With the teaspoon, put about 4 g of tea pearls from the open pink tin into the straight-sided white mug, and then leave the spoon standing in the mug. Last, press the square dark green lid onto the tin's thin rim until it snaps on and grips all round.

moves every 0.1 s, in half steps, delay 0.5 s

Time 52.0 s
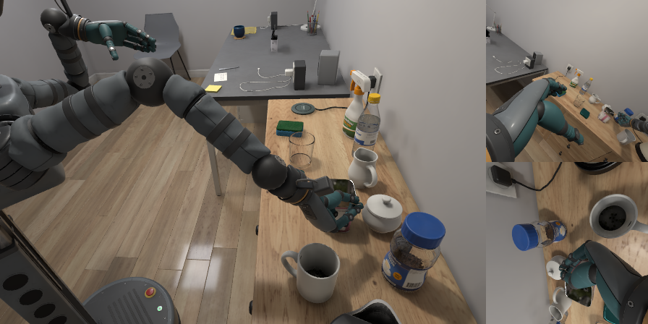C538 R551611354584522550503590456000t515539624i524550626m506552625r490543556l478542551e458543365 L423549450567549444433506426096t515512623i521394624m504394625r487393622l472396602e353587482

R489492491529508508500
R485482492528512502500
R485480492521512500500
R488484495515510500500t503513496i498493497
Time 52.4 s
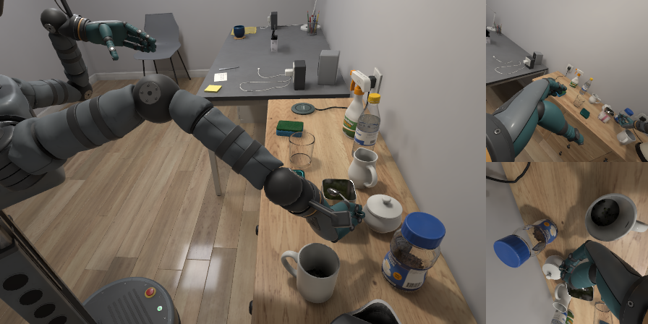C538 R552614351582522553489597477000t515539624i524550626m506552625r490543556l478542551e461548360 L424549450567549444433506426096t515512623i521394624m504394625r487393622l472396602e353587482

R491490498508506500500
hold
hold
hold
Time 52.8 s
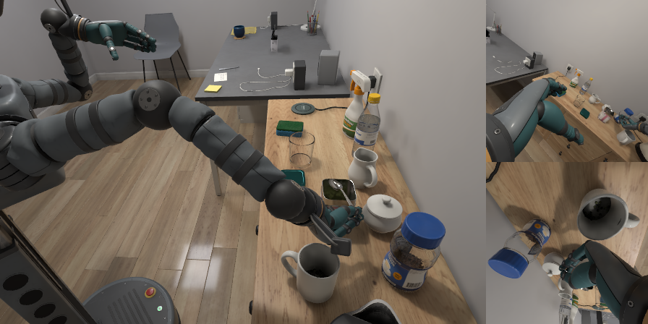C538 R550611349585515550485599497000t515539624i524550626m506552625r490543556l478542551e461547357 L423549450567549444433506426096t515512623i521394624m504394625r487393622l472396602e353587482

R501496498488496495500
R505492496477492492500
R509488495464486490500
R513486494454484486500
